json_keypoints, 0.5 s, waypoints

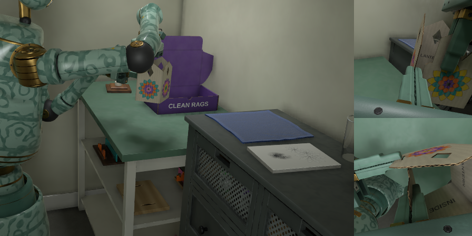R 516 -129 247, -2 6 -100, 68 -73 -5, 1. L 540 -81 220, 68 -73 -6, -73 -68 -1, 0. Base. Camera -98 -1514 615, 46 83 -33, 89 -46 7
{"right": {"points": [517.6, -136.2, 366.3, 508.5, -121.7, 247.1, 522.9, -137.2, 246.0]}, "left": {"points": [457.8, 6.8, 227.5, 532.1, -87.7, 219.9, 547.0, -73.7, 220.1]}, "base": [0.0, 0.0, 0.000]}

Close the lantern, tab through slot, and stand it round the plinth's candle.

{"right": {"points": [527.3, -124.9, 368.0, 519.0, -110.1, 248.8, 532.5, -124.7, 247.7]}, "left": {"points": [457.8, 6.6, 227.1, 532.0, -87.9, 219.7, 547.0, -74.0, 219.8]}}
